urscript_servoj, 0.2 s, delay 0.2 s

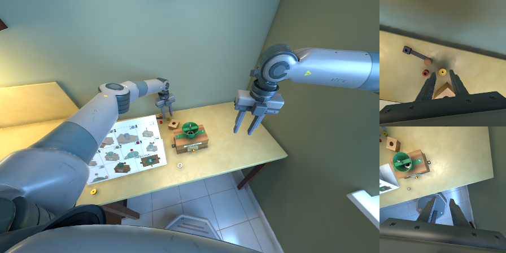R joints 102 37 -92 123 -79 89 -94, 489 -140 321, 0 0 -100, 0 -100 0, 44. L joints 79 21 -106 39 -80 70 -117, 788 296 45, -1 -1 -100, 71 -70 0, 44. Torso joints 809. Base. Camera 135 14 711, 65 11 -75, 17 -99 0
servoj([1.7828, 0.6521, -1.6012, 2.1498, -1.3857, 1.5588, -1.6458]) # right
rq_move(167) # right
servoj([1.3845, 0.3675, -1.8527, 0.6800, -1.3959, 1.2181, -2.0485]) # left
rq_move(168) # left
set_torso([0.809])
set_base([0.000, 0.000, 0.0000])

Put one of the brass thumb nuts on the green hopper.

servoj([1.3403, 0.3249, -1.8482, 0.5842, -1.4005, 1.1925, -2.1126]) # left
